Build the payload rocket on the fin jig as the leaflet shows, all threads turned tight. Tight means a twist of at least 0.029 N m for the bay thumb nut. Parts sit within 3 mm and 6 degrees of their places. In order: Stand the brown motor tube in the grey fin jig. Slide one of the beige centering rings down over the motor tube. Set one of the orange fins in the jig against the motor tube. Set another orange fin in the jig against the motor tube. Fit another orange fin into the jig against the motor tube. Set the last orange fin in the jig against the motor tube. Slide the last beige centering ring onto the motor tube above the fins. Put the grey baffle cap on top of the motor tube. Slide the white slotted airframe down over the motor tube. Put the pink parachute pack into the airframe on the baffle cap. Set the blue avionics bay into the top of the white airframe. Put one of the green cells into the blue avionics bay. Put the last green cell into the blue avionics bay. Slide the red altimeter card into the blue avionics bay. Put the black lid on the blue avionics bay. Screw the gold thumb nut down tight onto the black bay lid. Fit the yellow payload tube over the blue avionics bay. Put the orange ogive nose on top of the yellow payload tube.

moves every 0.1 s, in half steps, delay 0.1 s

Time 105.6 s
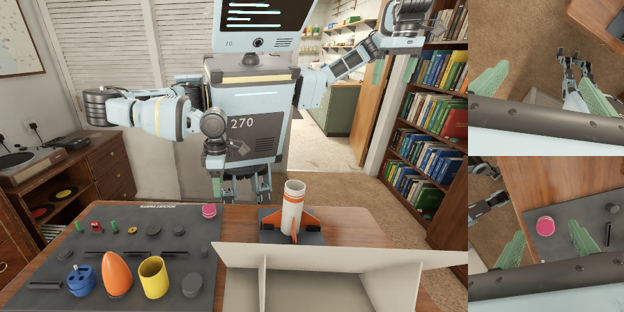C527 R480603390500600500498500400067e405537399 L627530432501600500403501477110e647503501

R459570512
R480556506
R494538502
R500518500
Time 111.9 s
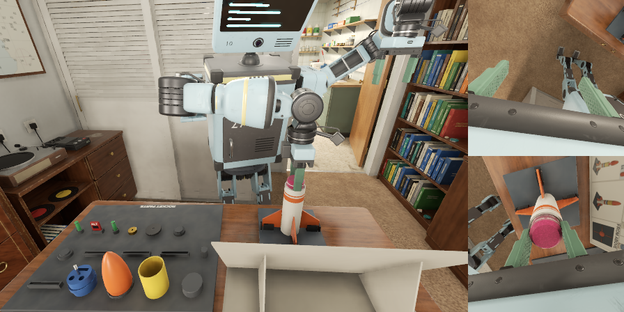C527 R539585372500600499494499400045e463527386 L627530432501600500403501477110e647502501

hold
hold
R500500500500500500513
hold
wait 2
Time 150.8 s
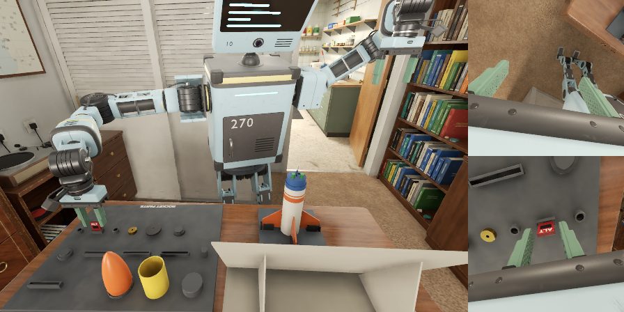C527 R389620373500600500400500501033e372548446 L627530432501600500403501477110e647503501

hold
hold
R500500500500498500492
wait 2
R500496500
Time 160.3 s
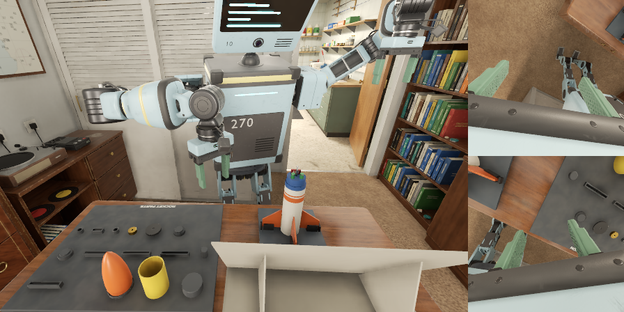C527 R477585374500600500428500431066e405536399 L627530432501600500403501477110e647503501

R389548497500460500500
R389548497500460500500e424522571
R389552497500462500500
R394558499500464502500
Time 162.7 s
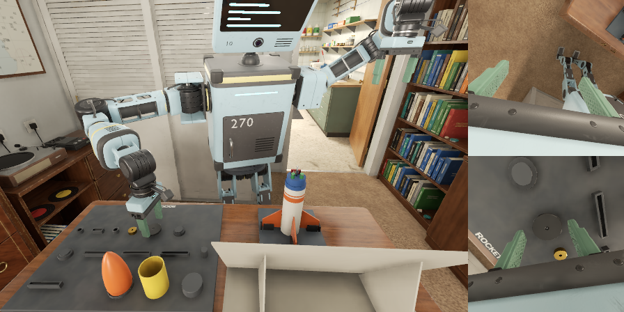C527 R433624373499600500481500402066e381549425 L627530432501600500403501477110e647502501

R498520498498500500500
R500512498
hold
hold
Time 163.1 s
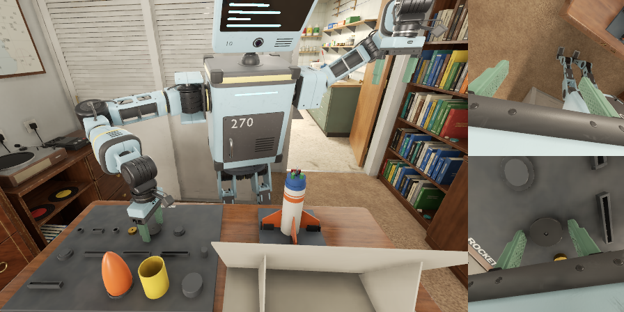C527 R433627372499600499481499402066e381550425 L627530432501600500403501477110e647502501

R500498500500500500475
hold
hold
hold
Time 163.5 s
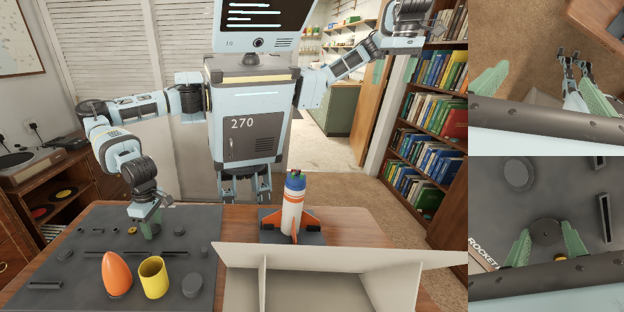C527 R433627372499600499481499402047e381550425 L627530432501600500403501477110e647502501

hold
R500500500500500500493
R500500500500500500504
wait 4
R500498500
R500496500
R500492500
R502488500
R504478500
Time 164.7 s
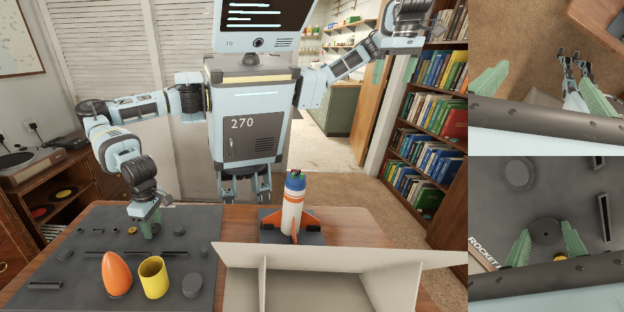C527 R433626372499600499481499402047e381550425 L627530432501600500403501477110e647502501

R510466501
R530450501500498500500e507484487
R556440499
R584436499502496500500
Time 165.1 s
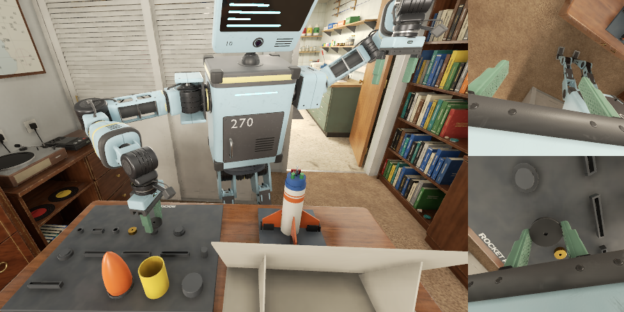C527 R438617372499600498482498402047e382547422 L627530432501600500403501477110e647502501

R602438499
R608442499500496500500
R610442499500496500500e562474431
R610442501e571470432
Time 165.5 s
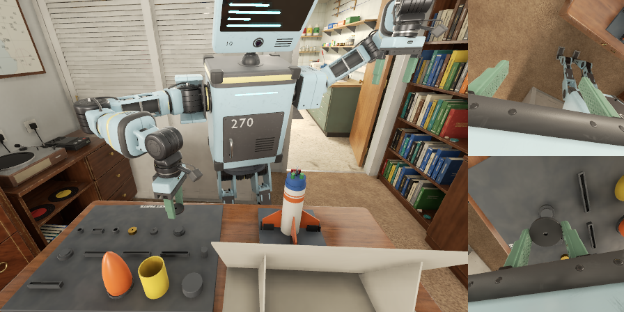C527 R459604372499600499485499401047e394543407 L627530432501600501403501477110e647502501

R610440501502496500500e579470435
R610442501e585470441
R610442499500496498500
R610442499500496498500
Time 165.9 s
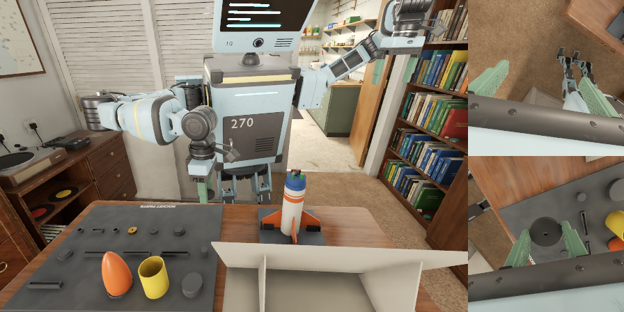C527 R483591372499600500487500401047e413537394 L627530432501600500403501477110e647502501

R610440499500496498500
R610440501500496500500
R608442501500496500500
R608442499500496500500e605462485
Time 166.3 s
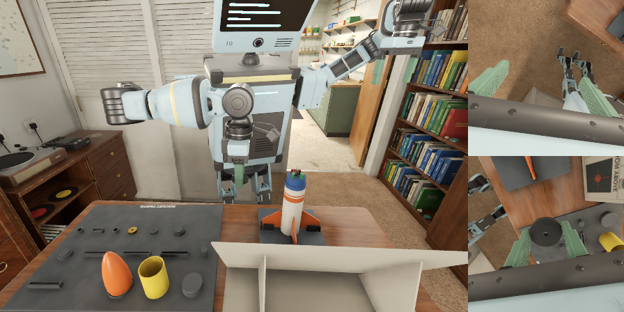C527 R507578372499600500490500400047e435530387 L627530432501600501403501477110e647502501

R608442499e606460493
R602446499500498498500
R594454500500496498500
R572474500
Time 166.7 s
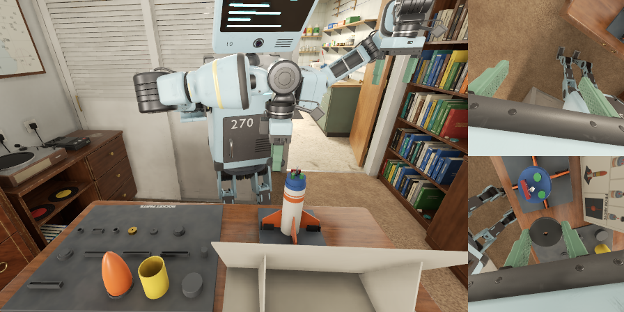C527 R527568372499600501492500400047e452524386 L627530432501600501403501477110e647503501

R552500500
R528518500
R510526499
R502520500
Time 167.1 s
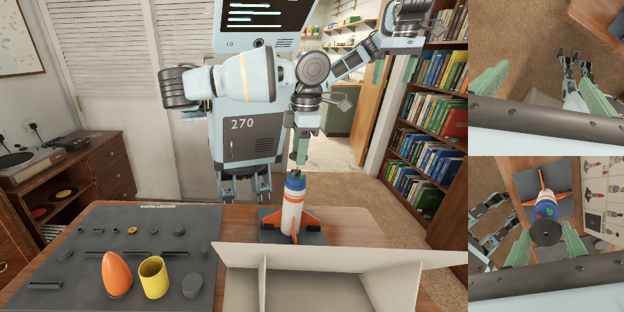C527 R539566373500600500494500400047e465523387 L627530432501600501403501477110e647503501

hold
hold
R498506500498498500500
R496510498496498502500
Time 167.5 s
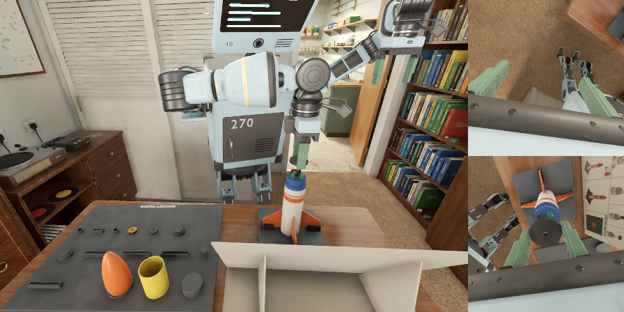C527 R540568373500600500494500400047e464524387 L627530432501600500403501477110e647503501

R498512498
R500510500
R500512502
R500512500
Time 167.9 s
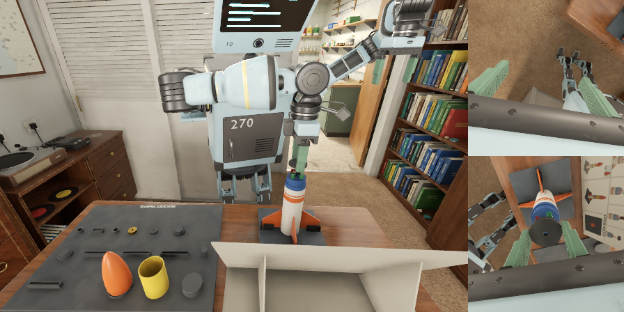C527 R539571372499600499494498400047e464525387 L627530432501600500403501477110e647503501

R500512500
R500512500
R500514500
R500514500
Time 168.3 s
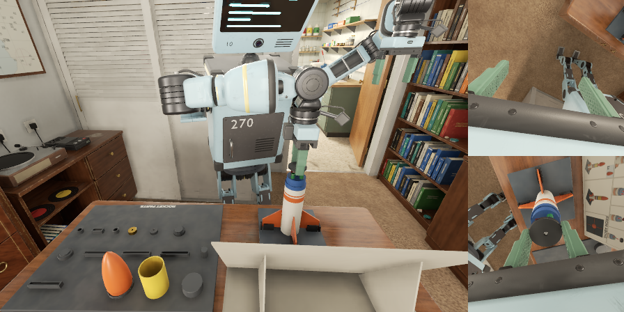C527 R539573372499600499494499400047e464527386 L627530432501600500403501477110e647503501

R500512500
R500510500
hold
hold
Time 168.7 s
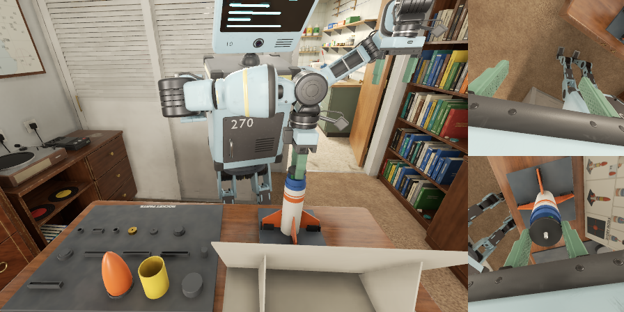C527 R539576372499600498494498400047e464528386 L627530432501600500403501477110e647503501

R500502500500500500511
hold
hold
R500500500
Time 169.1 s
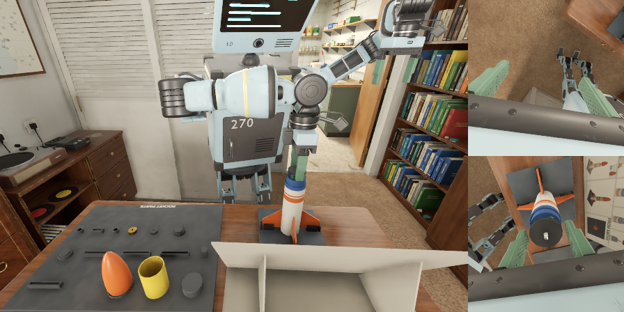C527 R539576372499600498494498400058e464528386 L627530432501600500403501477110e647503501

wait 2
R500484500
R500468500
R496452500500498500500
R488448499500496500486
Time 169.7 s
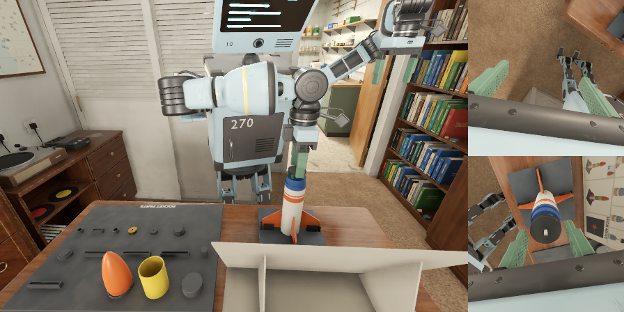C527 R539571372499600498495498400058e464525387 L627530432501600500403501477110e647503501

R466466499500492500500
R442492499500490500500 L498502498500500500474
R418520499502488500500 L487508491504496502500
R402536500502486500500 L475516484508490501500
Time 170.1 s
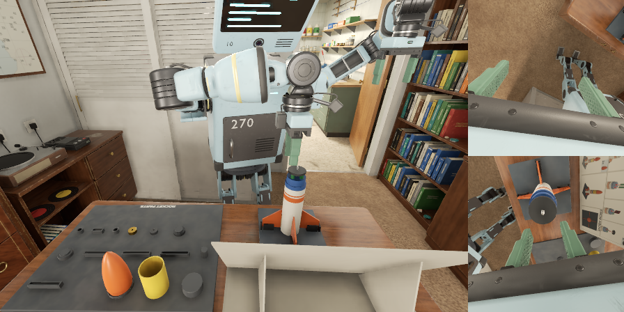C527 R530566372499600498501498400044e453524386 L627530432500600501403500476100e646502500

R392546499500484500500e392526503 L455530472516478505500
R388548499500482500500e389526513 L437542461523468508500
R388548499502482500500e389530521 L424552452529460514500
R388550499502480500500e394534527 L413556447534452519500
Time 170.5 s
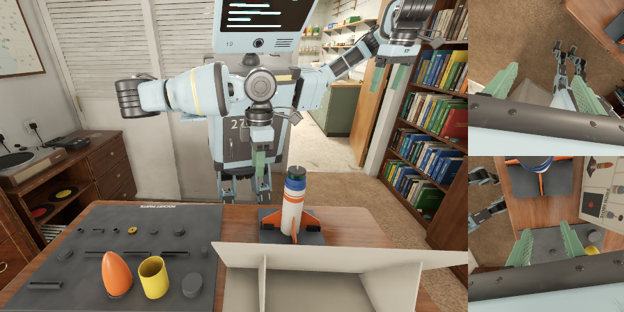C527 R507576372500600498513498401044e429530389 L616537426495599514409501459084e641494488

R388550501500480502500e397534535 L413556447536446525500
R388548501500480500500e399530545 L415550449533446529500
R388546501500478500500 L418546451529446532500e496526430
R388548501502478502500 L418546451527446534500e511546439
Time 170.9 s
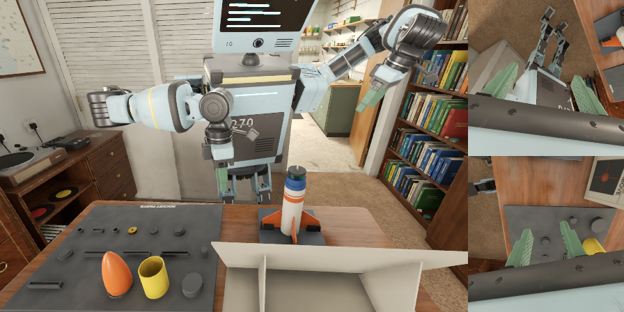C527 R482586372500600499528499404044e406537398 L597549414468590531431501428084e636494470

R390548499500478502500 L419542447523446538500
R388548499500478500500 L421542442519446541500
R386548502500480500500 L421540442516446543500
R386548502500480500500 L421540442512444543500
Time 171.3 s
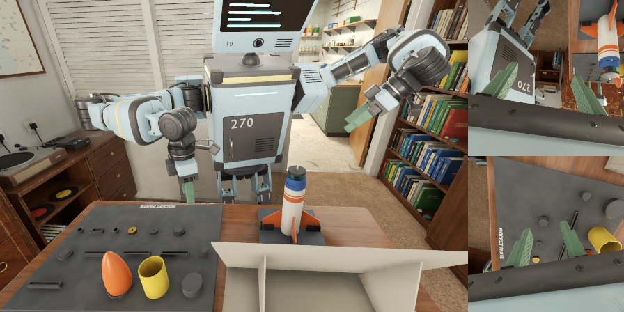C527 R458597372500600499543499410044e389543413 L580559403434571525465501406084e638504461

R390548501502480502500 L423540438506444544500
R388548499502482502500 L422544432502444544500
R387548497500484500500 L422546428498446544500e520574476
R392550499500484500500 L422548428494448543500e518590472
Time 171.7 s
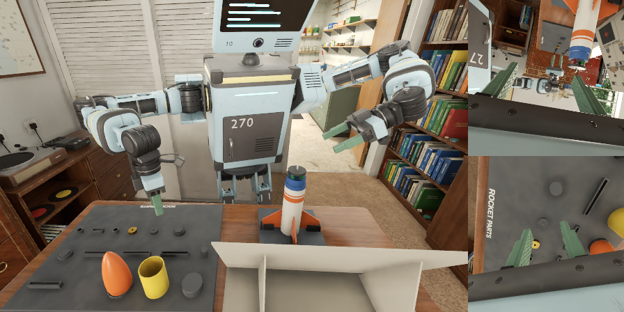C527 R434607372500600500555500417044e378546429 L562568390411545496504501400084e643518456

R410554502500486502500 L433550437491454537500e514604473
R434554502500488500500 L449550448490460529500e508598475
R464548501 L473544466492472521500e500562482
R486536499500496502500 L491534483493482513500e495526486
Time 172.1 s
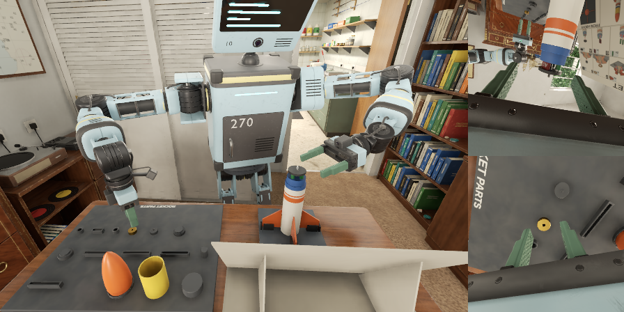C527 R417619373501600501563500422044e375548436 L549579378408522467534501406084e644536450

R498518498498498502500 L499514494495490506500e496502494
Le500502498
hold
hold
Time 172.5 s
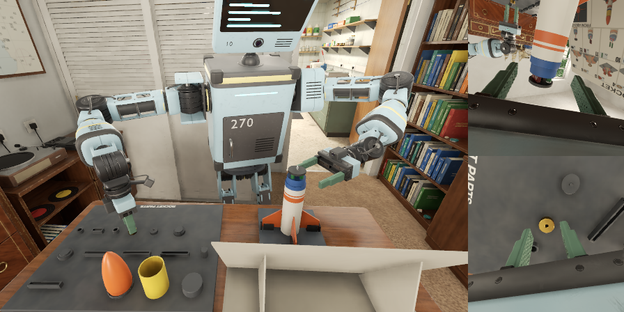C527 R416623373500600500564500423044e375548435 L548582377410517461540500408084e643536449

hold
hold
L488506495e489498487
R502502500 L471514490e478496472
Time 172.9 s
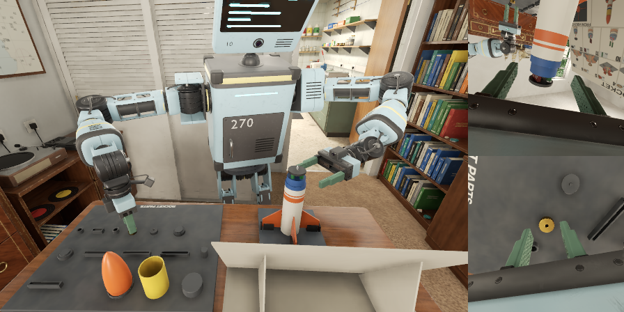C527 R416622372500600500564500423044e375548435 L548582376410517461540500408084e642536448

R502512500 L461516487e471496464
R502524500 L459518485e469496462
R502524500498500500500 L465508485e471494468
R502520500 L473506486e476496476
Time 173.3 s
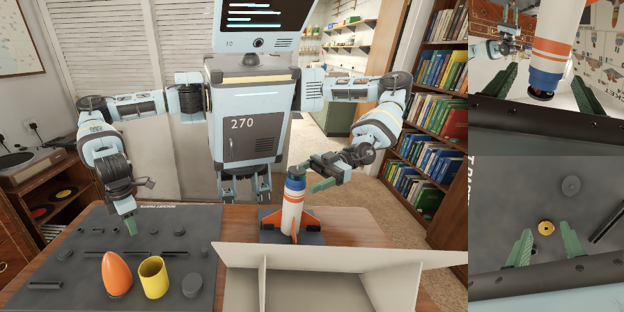C527 R416626372500600500564500423044e376549434 L540585374409517461540500408084e636535440

R500510500 L485502493e487498487
R500502500 L494502499e496500494
hold
R500498500500500500475 L500498500500498498467
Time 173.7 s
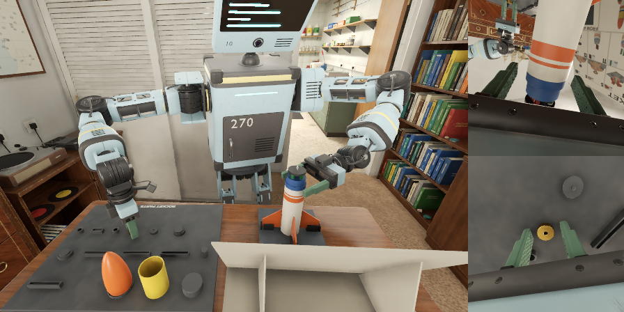C527 R416628372500600499564500423044e376549434 L537586372410517461540500408084e634535438

hold
L500500500500500500500
hold
hold
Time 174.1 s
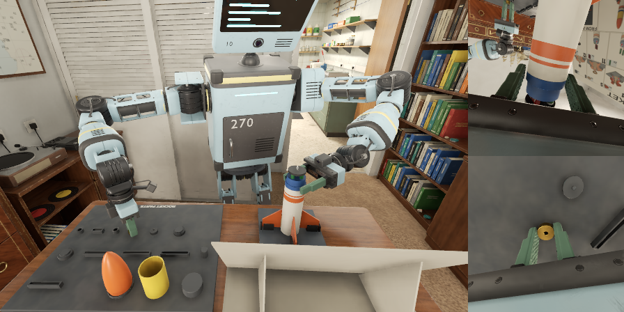C527 R416627372500600499564500423024e376549434 L537586372410518460540500408055e634535438

hold
R500500500500500500492 L500502500500500500494
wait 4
R504484500500496500500
R508464499500490500500
R526440498500482498500
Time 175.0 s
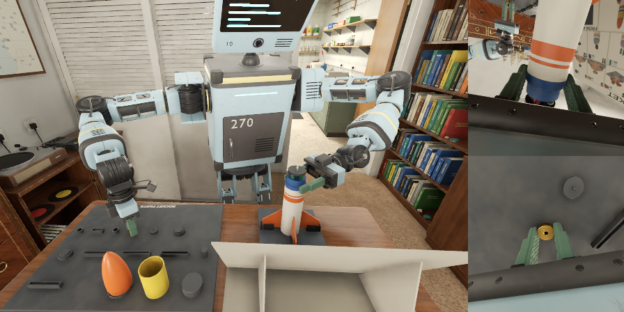C527 R417625372500600499566500425024e376548434 L537586372410517460540500408055e634535439

R548426498500474500500
R574426500500468500500
R598432500502464500500
R612438499500460500500e538484431
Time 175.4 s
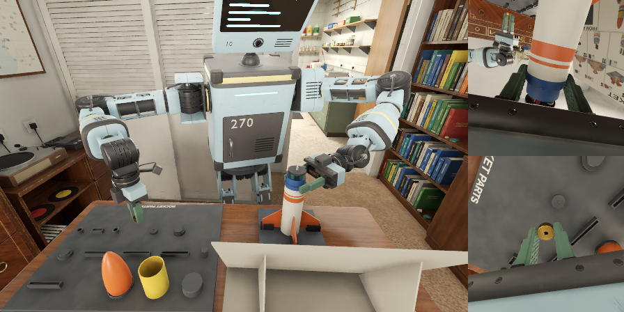C527 R426612372500600499577499437024e377547432 L537586372410517460540500408055e634535439

R614444498500458500500
R616446498500456500500
R618448500502456500500
R618448500502454498500
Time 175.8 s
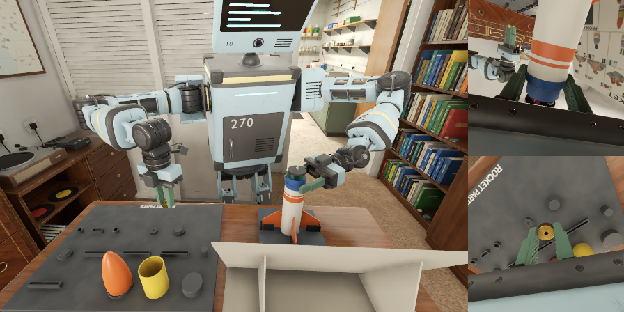C527 R454598372500600499595500468024e390543411 L537586372410517460540500408055e634535439

R614448498500452498500e578472429
R614448498500452500500e585466433
R616448500500452500500e593468436
R616450500500452500500e598472444
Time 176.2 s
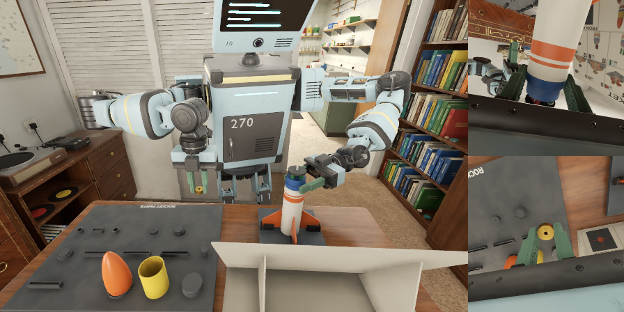C527 R476588372500600499600500498024e404538400 L537586372410517460540500408055e634535439

R614446498500454500500e602472453
R616446498500454498500e607470461
R616450500500456498500e610470469
R616450500500458500500e613472478
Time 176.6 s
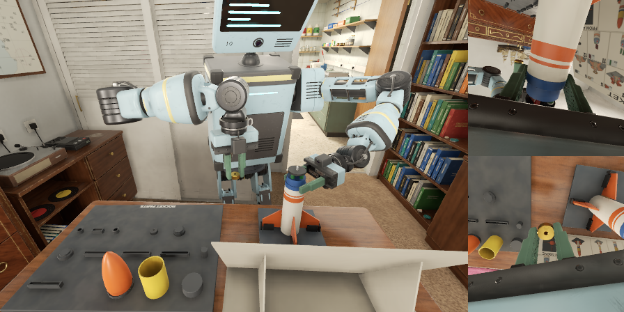C527 R504575372500600500593500537024e432530387 L537586372410517460540500408055e634535438

R614446498500460500500e615470488
R610450499500464498500
R600460500500470498500
R580478499498474500500
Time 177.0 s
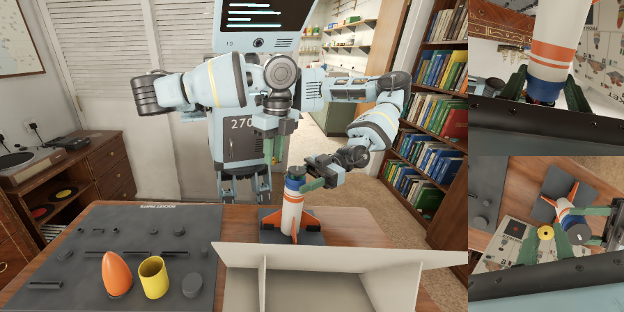C527 R528564373500600501578500562024e457525386 L537586372410517460540500408055e634535438

R558500499498480500500
R532518499500486498500
R512526499500492498500
R502520498500496500500
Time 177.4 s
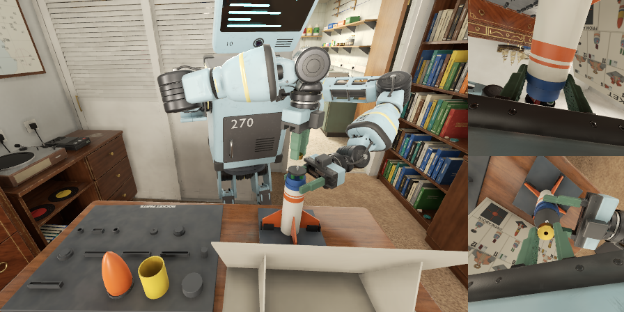C527 R539565373500600500569500572024e465526387 L537586372410517460540500408055e634535438

hold
hold
hold
R500504500
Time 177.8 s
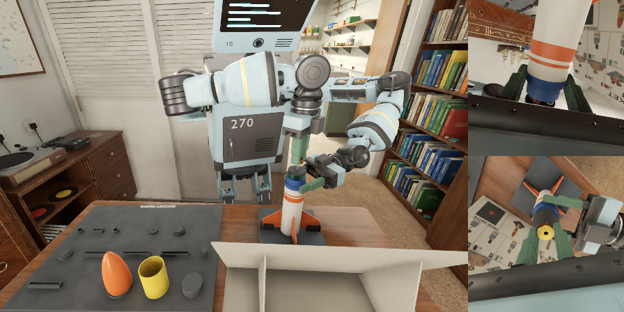C527 R539567372500600500568500573024e465526387 L537586372410517460540500408055e634535438

R500510498498500498500
R500512498
R498510500
R500512500
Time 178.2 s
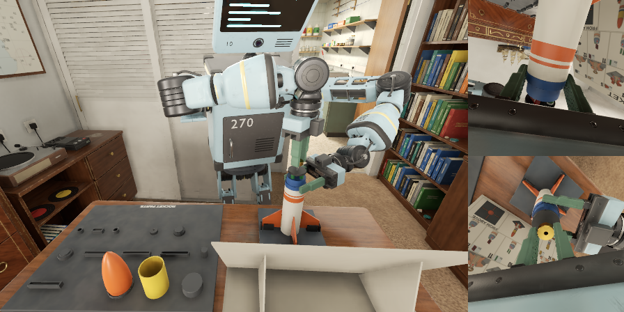C527 R539568372501600499568500573024e464527386 L537586372410517460540500408055e634535438

R500512500
R500512500
R500512500
hold
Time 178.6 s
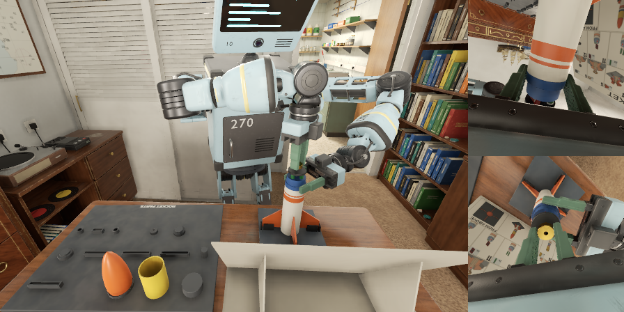C527 R539571372501600499568500573024e464529386 L537586372410517460540500408055e634535438

hold
R500502500502550500507
R500502500502598500500
R500502500502616500500e500484504
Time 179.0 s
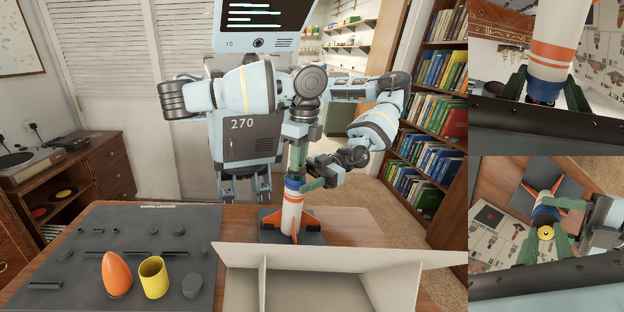C527 R539572372501600499584500554024e464528386 L537586372410517460540500408055e634535438

R500502500500618500500
R500502500500620500500
R500502500502618500500
R500502500502620500500
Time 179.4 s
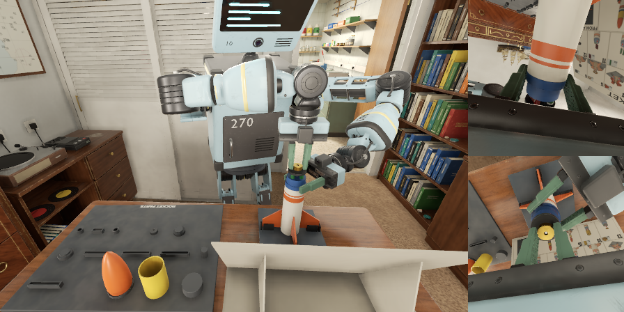C527 R539572372500600499595499469024e464525387 L537586372410517460540500408055e634535439

R500502500502620500500
R500502500502620500500
R500502500502620500500e500480504
R500502500502618502500
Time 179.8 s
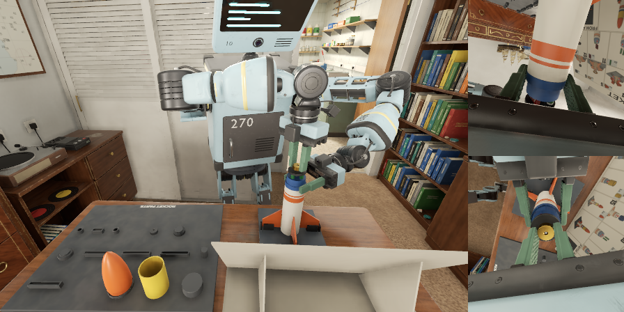C527 R539572372500600500537500407025e464522388 L537586372410517460540500408055e634535439

R500500500502618502500
R500500500500620500500
R500500500500620500500
R500500500500618500500 L500500500
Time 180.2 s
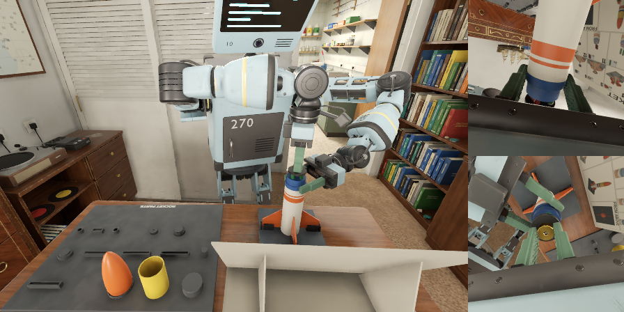C527 R539572372500600500451500413025e464519389 L537586372410517460540500408055e634535439

R500500500502620500500e503478508
R500500500502620500500
R500500500502618502500
R500500500502618502500
